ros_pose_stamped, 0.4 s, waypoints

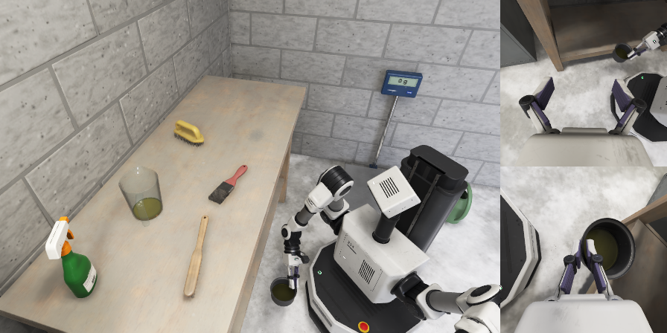R 411 -76 471, 31 63 -72, 95 -11 31, 8. L 551 276 741, 33 -68 -65, -87 -49 7, 96. Camera 900 425 1693, -37 -66 -65, -87 49 0
right_pose: {position: {x: 0.4109, y: -0.0756, z: 0.4709}, orientation: {x: -0.656, y: -0.654, z: -0.357, w: 0.123}}
right_gripper: {position: 0.0081}
left_pose: {position: {x: 0.5512, y: 0.2758, z: 0.7409}, orientation: {x: 0.792, y: -0.445, z: 0.344, w: 0.238}}
left_gripper: {position: 0.0960}

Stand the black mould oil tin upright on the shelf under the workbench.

right_pose: {position: {x: 0.4109, y: -0.0760, z: 0.4544}, orientation: {x: -0.655, y: -0.654, z: -0.358, w: 0.122}}
right_gripper: {position: 0.0000}
left_pose: {position: {x: 0.5513, y: 0.2757, z: 0.7241}, orientation: {x: 0.791, y: -0.446, z: 0.345, w: 0.237}}
